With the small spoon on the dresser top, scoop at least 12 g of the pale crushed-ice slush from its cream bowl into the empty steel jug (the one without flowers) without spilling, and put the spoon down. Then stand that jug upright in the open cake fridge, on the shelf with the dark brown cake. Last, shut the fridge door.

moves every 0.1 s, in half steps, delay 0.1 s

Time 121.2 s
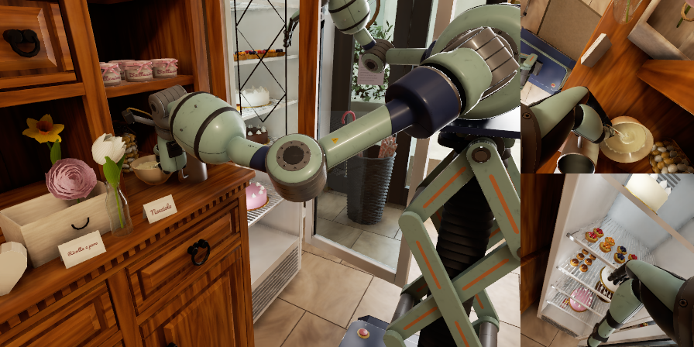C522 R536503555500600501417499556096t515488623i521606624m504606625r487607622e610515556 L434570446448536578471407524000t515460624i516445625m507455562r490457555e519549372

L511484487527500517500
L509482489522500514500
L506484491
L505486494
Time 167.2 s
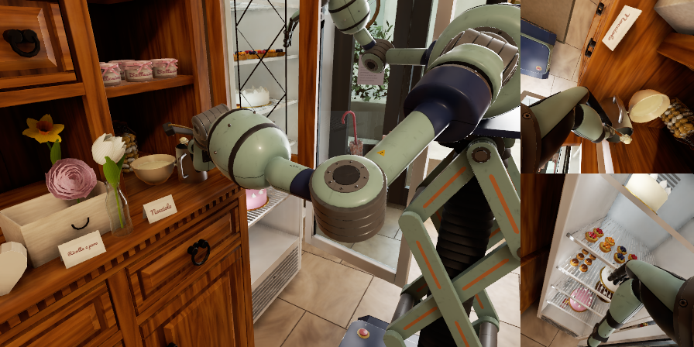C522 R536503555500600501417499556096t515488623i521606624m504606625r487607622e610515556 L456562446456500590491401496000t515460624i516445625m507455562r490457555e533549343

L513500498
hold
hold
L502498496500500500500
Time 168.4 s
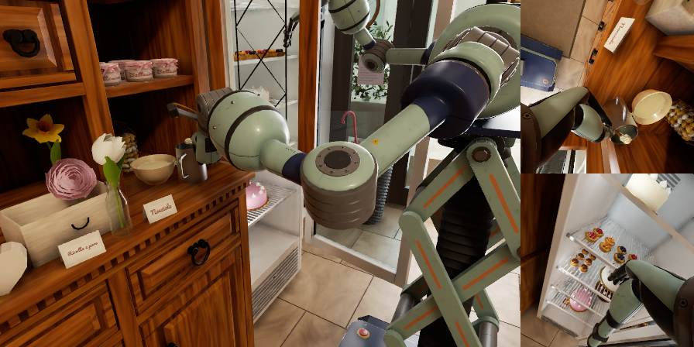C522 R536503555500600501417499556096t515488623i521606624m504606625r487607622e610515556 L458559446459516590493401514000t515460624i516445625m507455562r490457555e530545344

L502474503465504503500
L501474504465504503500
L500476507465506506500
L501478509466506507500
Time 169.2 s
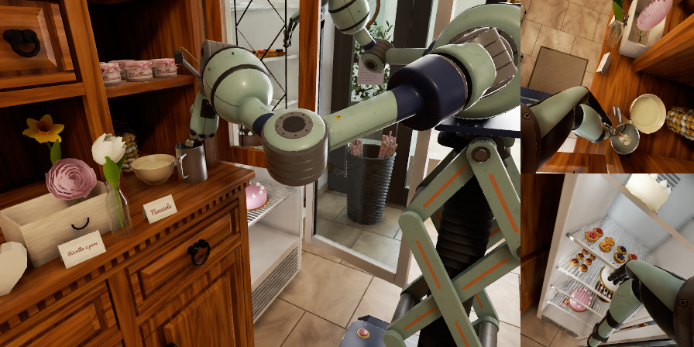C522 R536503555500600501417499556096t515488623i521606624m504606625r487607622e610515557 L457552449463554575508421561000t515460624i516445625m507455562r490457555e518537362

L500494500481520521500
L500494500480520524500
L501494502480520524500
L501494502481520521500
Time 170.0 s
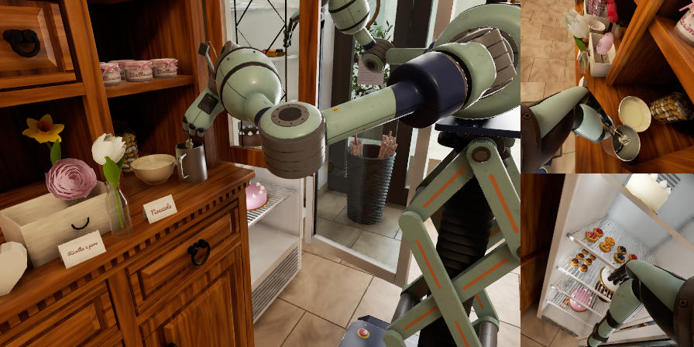C522 R536503555500600501417499556096t515488623i521606624m504606625r487607622e610515557 L457550450465565567551453572000t515460624i516445625m507455562r490457555e517534362

L504494502486514515500
L503496500491508509500
Lt502486495
hold
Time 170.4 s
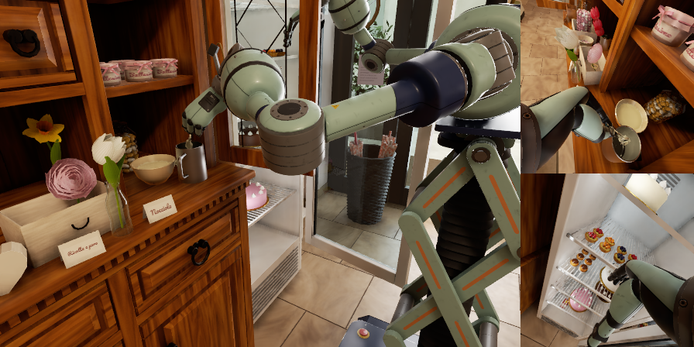C522 R536503555500600501417499556096t515488623i521606624m504606625r487607622e610515556 L456550451464568564561465571000t515460624i516445625m507455562r490457555e516532362

L503498498
hold
hold
hold
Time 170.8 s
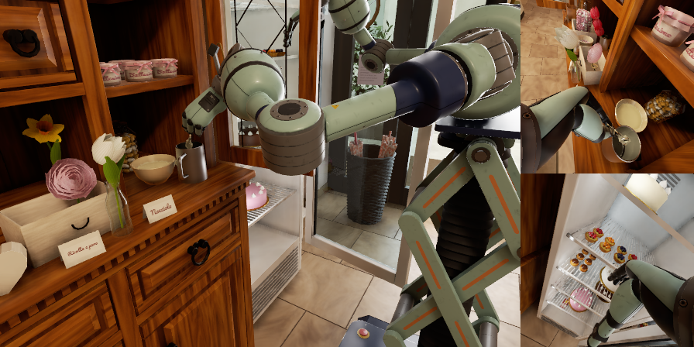C522 R536503555500600501417499556096t515488623i521606624m504606625r487607622e610515556 L456550451464568564560464571000t515460624i516445625m507455562r490457555e516532362

hold
hold
hold
hold
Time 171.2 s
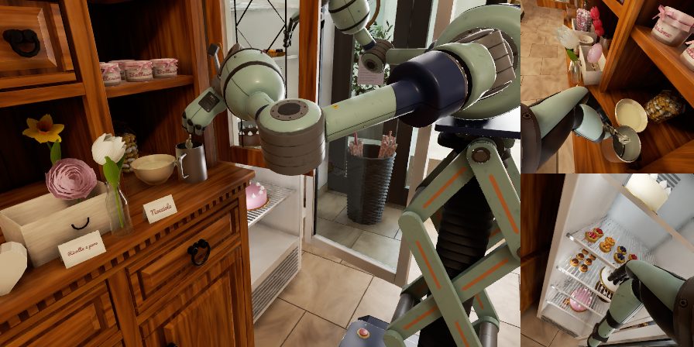C522 R536503555500600501417499556096t515488623i521606624m504606625r487607622e610515556 L456550451464568564560464571000t515460624i516445625m507455562r490457555e516532362

hold
hold
hold
hold
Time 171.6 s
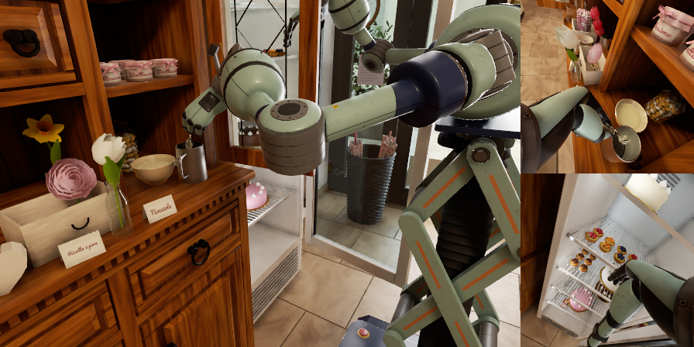C522 R536503555500600501417499556096t515488623i521606624m504606625r487607622e610515556 L456550451464568564560464571000t515460624i516445625m507455562r490457555e516532362

hold
hold
hold
hold
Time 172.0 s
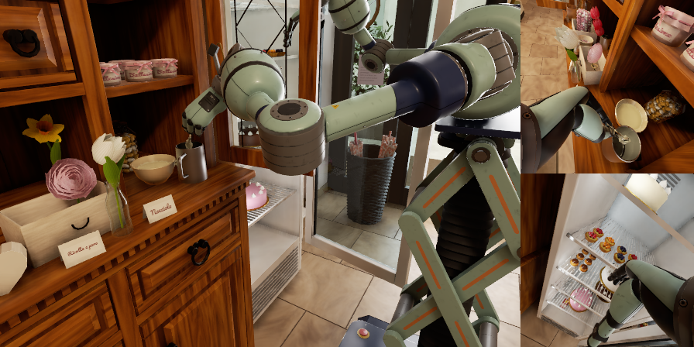C522 R536503555500600501417499556096t515488623i521606624m504606625r487607622e610515556 L456550451464568564560464571000t515460624i516445625m507455562r490457555e516532362

hold
L502498496505498497500
L503500493510494493500
L503500490515490490500
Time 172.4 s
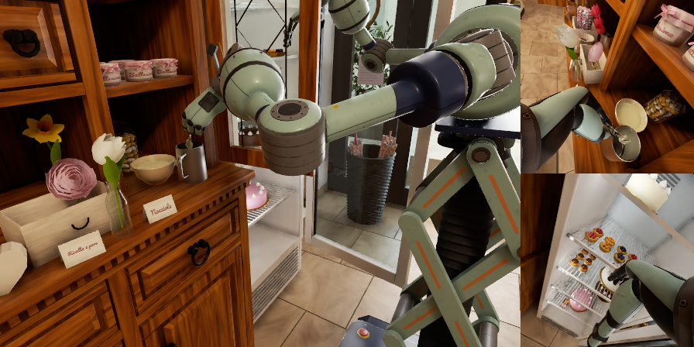C522 R536503555500600501417499556096t515488623i521606624m504606625r487607622e610515556 L456550451465567566559461571000t515460624i516445625m507455562r490457555e516532362

L502502489521486485500
L502502489524484483500
L503502488523484481500
L505502489523484481500
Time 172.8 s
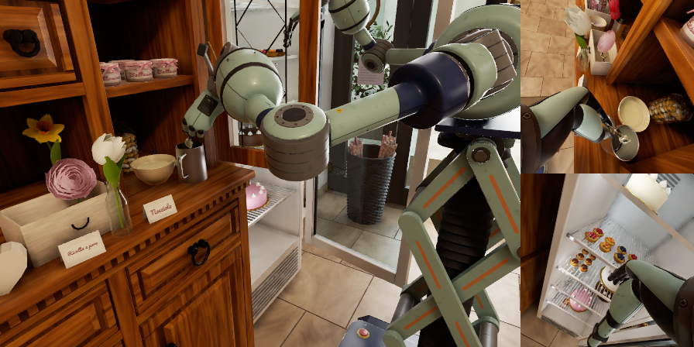C522 R536503555500600501417499556096t515488623i521606624m504606625r487607622e610515556 L456550449465560572546444569000t515460624i516445625m507455562r490457555e518534360

L505502489524482483500
L505504489523482481500
L506502491523484481500
L506504491524484483500e501508504
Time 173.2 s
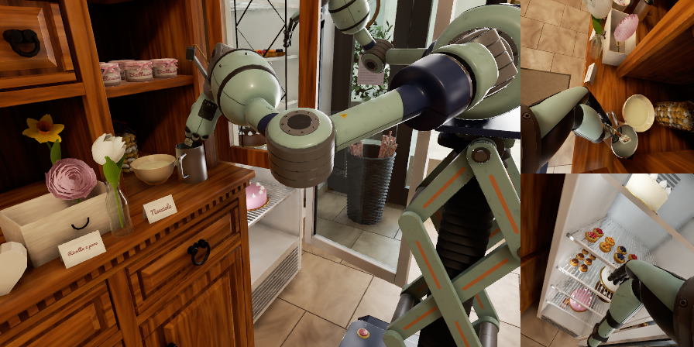C522 R536503555500600501417499556096t515488623i521606624m504606625r487607622e610515556 L457551447463552577528427563000t515460624i516445625m507455562r490457555e519535357

L506504491524484483500
L509502491525484480500
L509504491523484481500
L507502493523484484500e502528516
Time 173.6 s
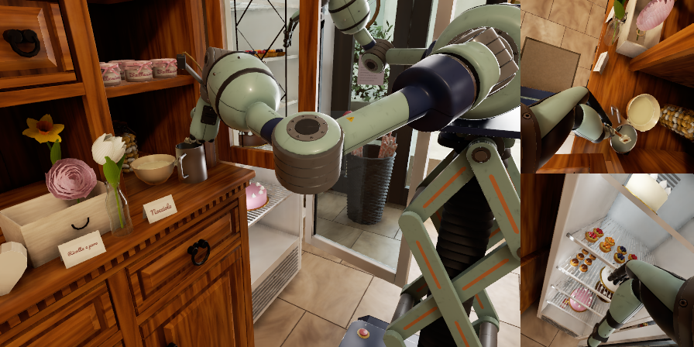C522 R536503555500600501417499556096t515488623i521606624m504606625r487607622e610515556 L458552446460543581509414550000t515460624i516445625m507455562r490457555e521536354

L509502496521486485500e505562538
L507502490521484485500e513598560
L504506475521480485500e521610571
L501510460520478483500e526600575
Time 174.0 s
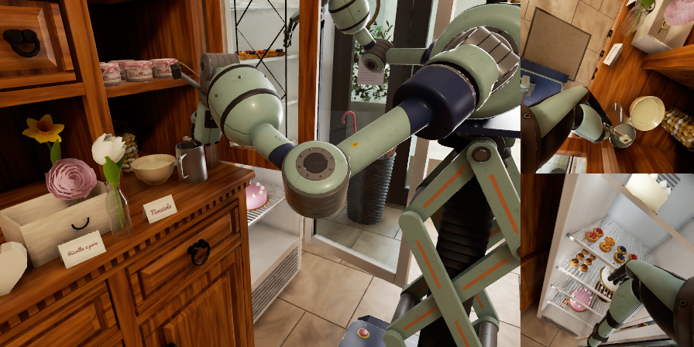C522 R536503555500600501417499556096t515488623i521606624m504606625r487607622e610515557 L458552444455534582493407535000t515460624i516445625m507455562r490457555e524548356

L500508451518476484500e526584575
L497512448515474487500e522562565
L494516450511476487500e516542550
L490522451503482490500e508520529
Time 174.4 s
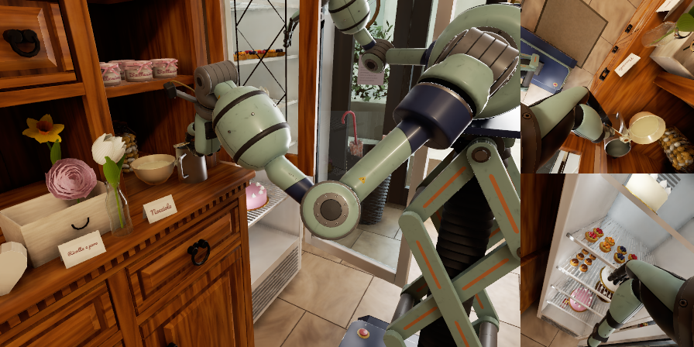C522 R536503555500600501417499556096t515488623i521606624m504606625r487607622e610515557 L457555433444530577477405520000t515460624i516445625m507455562r490457555e532567367

L484534450497486492500
L484544457493488493500
L488550469490488493500
L496554483490490493500
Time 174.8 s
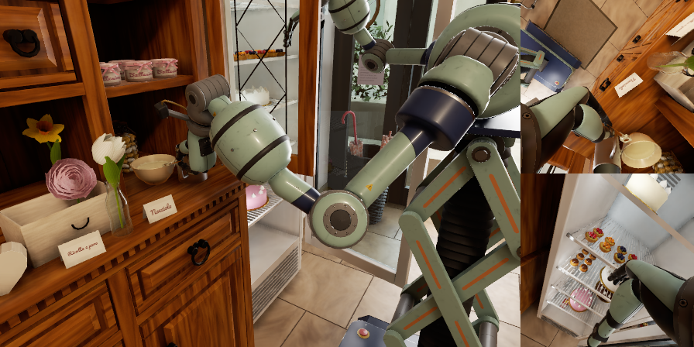C522 R536503555500600501417499556096t515488623i521606624m504606625r487607622e610515556 L453564423439535570469407519000t515460624i516445625m507455562r490457555e535571368

L499556496491492491500
L500550500493494493500
L502538499495496496500
L504528499
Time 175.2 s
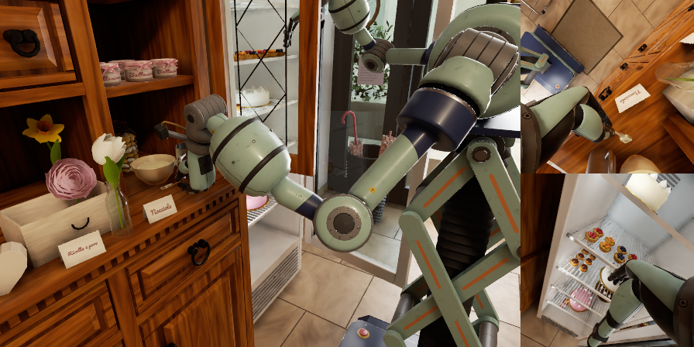C522 R536503555500600501417499556096t515488623i521606624m504606625r487607622e610515556 L452575422437543565462410523000t515460624i516445625m507455562r490457555e537573368

L503516500499500498500
L502506499
hold
hold
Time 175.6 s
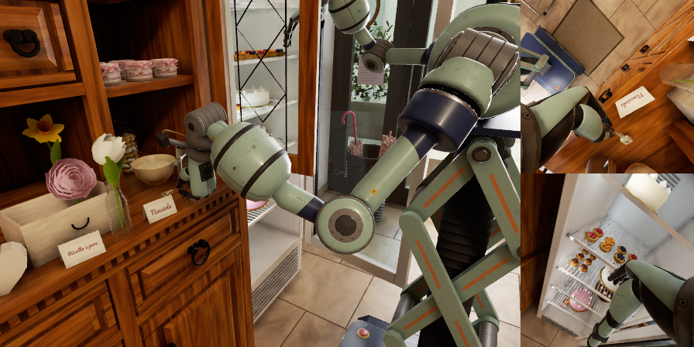C522 R536503555500600501417499556096t515488623i521606624m504606625r487607622e610515557 L452579422437544564461411524000t515460624i516445625m507455562r490457555e538574368

L503502498t502487495i502511496
L503504498t501494498i501505498
Lt500501500i500501500
Li500500499
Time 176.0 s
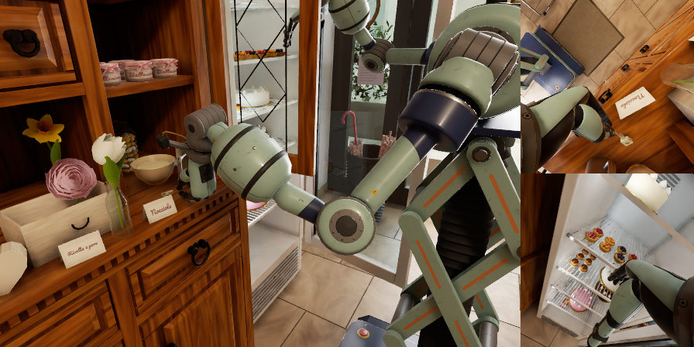C522 R536503555500600501417499556096t515488623i521606624m504606625r487607622e610515557 L452580422437544564461411524000t515460624i516444625m507455562r490457555e539574368

Lt500501500i500500499
Lt500501500i500499500
L503500498t500502500i499498500
L508502494t500506500i499494500m500500502r500501502
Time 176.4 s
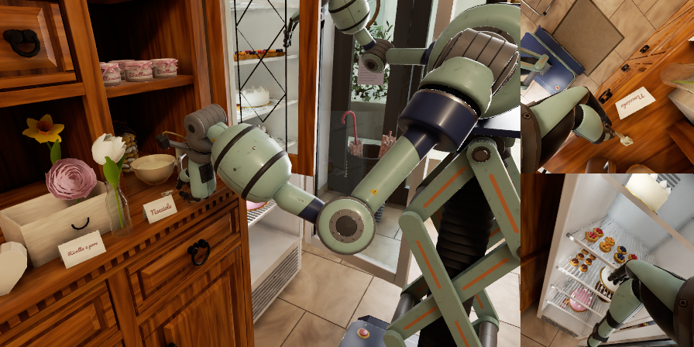C522 R536503555500600501417499556096t515488623i521606624m504606625r487607622e610515557 L452580422437544564461411524000t515462625i516443625m507455562r490457555e539574368

L520506483t500509500i499491500r500501505
L529512472i499494501m500501507r500502507
L533516467m500501504r500502506
L536518467m500501507r500501505
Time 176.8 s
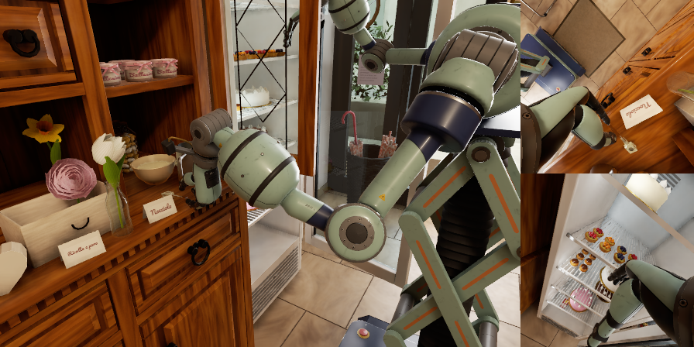C522 R536503555500600501417499556096t515488623i521606624m504606625r487607622e610515556 L456582418437544564461411524010t515471625i515434626m507456567r490459561e542576365

L537516469t500504500i500497500m500500505
L540512469t500507500i500494499m499500505r500500502
L548498471t500510500i500491499
L550486474t500511500i500489500m500500501
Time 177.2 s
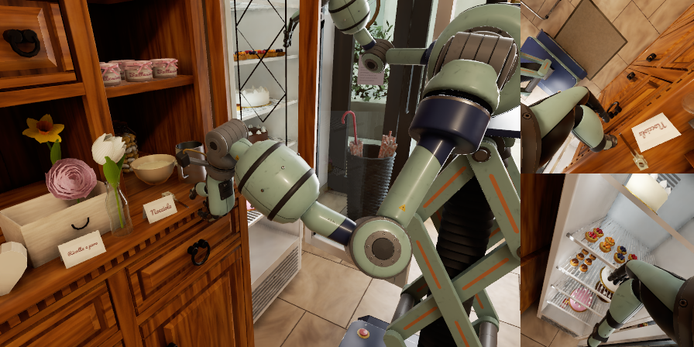C522 R536503555500600501417499556096t515488623i521606624m504606625r487607622e610515556 L464585411437544564461411524018t515476625i515430625m506457574r490460565e550580359

L533488484t500511500i500489500
L513494493t501511500i500489500
Lt501511500i500490500
Lt500511500i500490500
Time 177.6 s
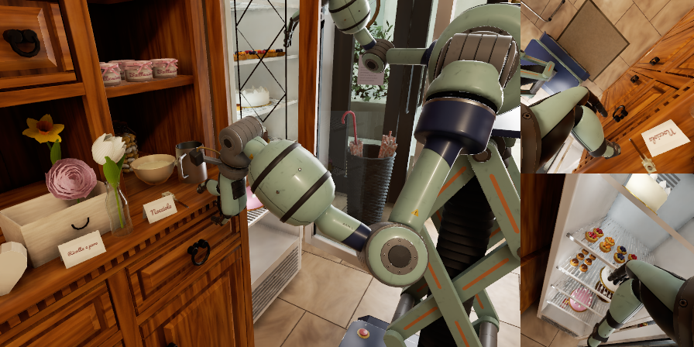C522 R536503555500600501417499556096t515488623i521606624m504606625r487607622e610515557 L469583409437544564462411524039t515490625i515416625m506457574r490460566e555581356

Lt500511500i500490500
Lt500511500i500489500
L504498499t500510499i500490499
L503498500t500509498i500492498
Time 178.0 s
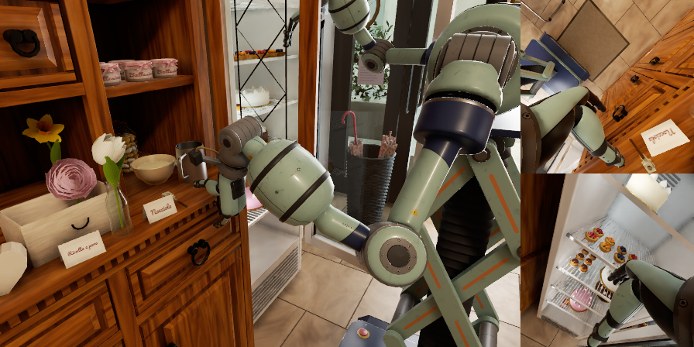C522 R536503555500600501417499556096t515488623i521606624m504606625r487607622e610515556 L469583409437544564461411524061t515505625i515401625m506457574r490460566e555581356

hold
hold
hold
hold
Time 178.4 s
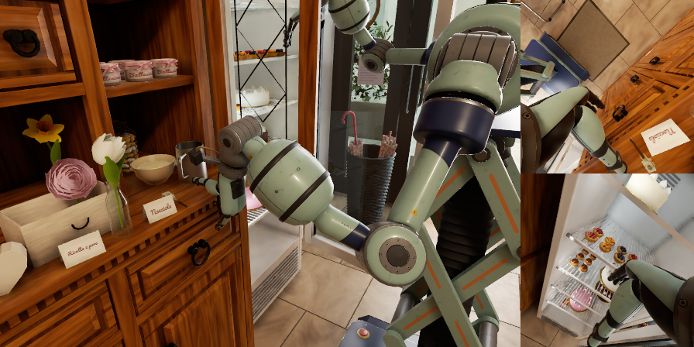C522 R536503555500600501417499556096t515488623i521606624m504606625r487607622e610515556 L469583409437545564461411524071t515512623i515395624m506457574r490460566e555581356

hold
hold
hold
hold
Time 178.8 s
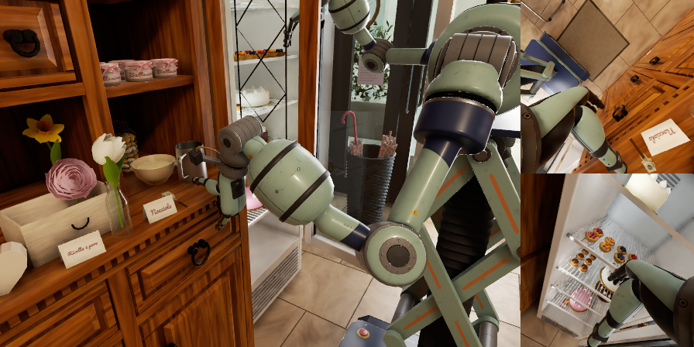C522 R536503555500600501417499556096t515488623i521606624m504606625r487607622e610515556 L469583409437544564461411524071t515512623i515395624m506457574r490460566e555581356

hold
hold
hold
hold
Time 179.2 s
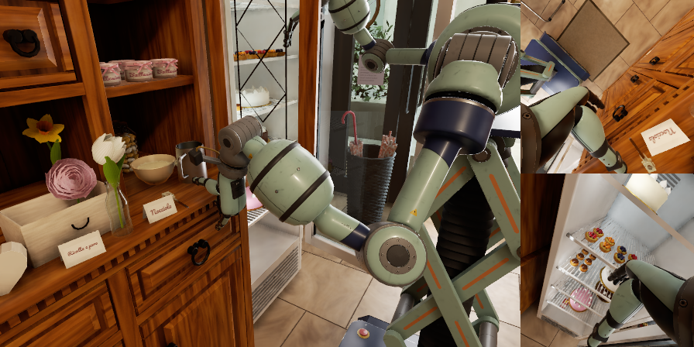C522 R536503555500600501417499556096t515488623i521606624m504606625r487607622e610515556 L469583409437544564461411524071t515512623i515395624m506457574r490460566e555581356

hold
hold
hold
hold
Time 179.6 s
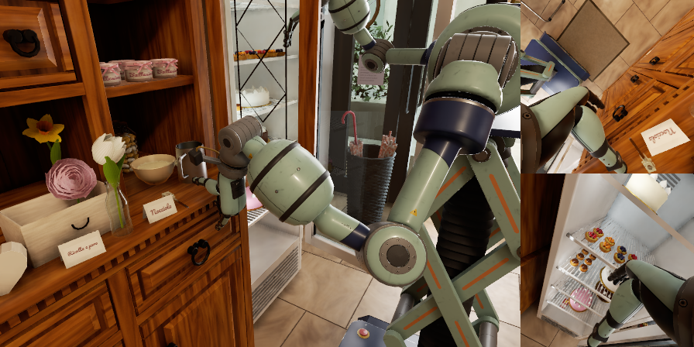C522 R536503555500600501417499556096t515488623i521606624m504606625r487607622e610515556 L469583409437544564461411524071t515512623i515395624m506457574r490460566e555581356

hold
hold
hold
hold
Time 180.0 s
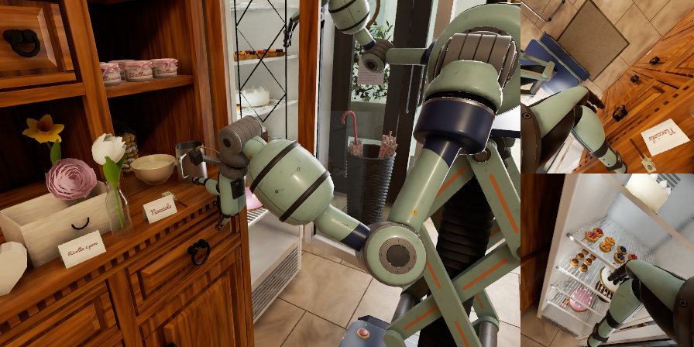C522 R536503555500600501417499556096t515488623i521606624m504606625r487607622e610515556 L469583409437544564461411524071t515512623i515395624m506457574r490460566e555581356

hold
hold
hold
hold
